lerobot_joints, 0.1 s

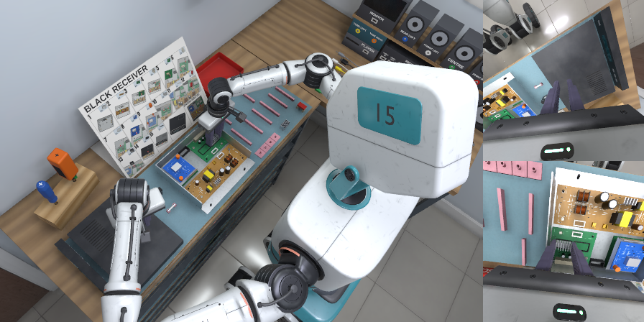R joints 89 20 -98 80 90 -82 57, 517 -83 52, 0 0 -100, -4 100 0, 37. L joints 108 67 -104 114 95 -86 28, 429 313 145, 8 -2 -100, 31 95 0, 20. Torso joints 337. Base. Camera 108 455 1109, 23 -44 -87, -75 -65 14
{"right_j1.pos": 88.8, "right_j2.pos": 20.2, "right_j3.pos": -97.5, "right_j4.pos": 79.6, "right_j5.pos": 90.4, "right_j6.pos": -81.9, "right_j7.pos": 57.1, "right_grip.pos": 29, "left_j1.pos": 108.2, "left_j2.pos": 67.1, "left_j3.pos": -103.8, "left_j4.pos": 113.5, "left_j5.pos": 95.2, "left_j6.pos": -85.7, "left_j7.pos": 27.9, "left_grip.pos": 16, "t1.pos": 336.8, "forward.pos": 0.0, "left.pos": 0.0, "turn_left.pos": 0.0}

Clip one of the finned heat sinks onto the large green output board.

{"right_j1.pos": 89.0, "right_j2.pos": 20.2, "right_j3.pos": -97.4, "right_j4.pos": 79.5, "right_j5.pos": 90.5, "right_j6.pos": -82.0, "right_j7.pos": 56.9, "right_grip.pos": 40, "left_j1.pos": 108.1, "left_j2.pos": 67.1, "left_j3.pos": -103.8, "left_j4.pos": 113.5, "left_j5.pos": 95.1, "left_j6.pos": -85.6, "left_j7.pos": 27.9, "left_grip.pos": 16, "t1.pos": 337.1, "forward.pos": -0.1, "left.pos": -0.1, "turn_left.pos": 0.0}
